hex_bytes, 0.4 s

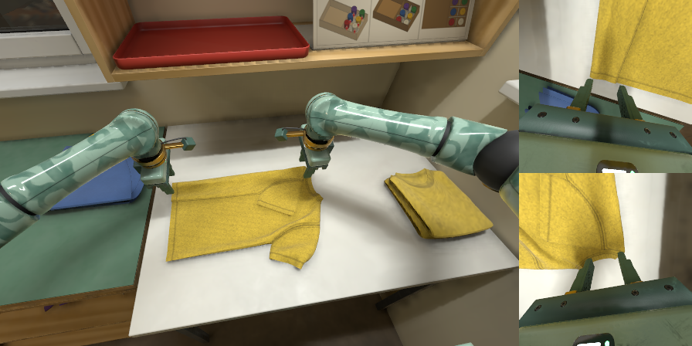R 131 470 436, -2 98 22, -14 -22 97, 44. L -245 475 385, -3 98 21, 15 21 -97, 45. Base. Head -9 49. Camera 1318, 0 75 66, 100 0 0

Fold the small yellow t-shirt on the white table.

8C557470B89D82280B999819A1073D77E7FE7F996E800800800800800
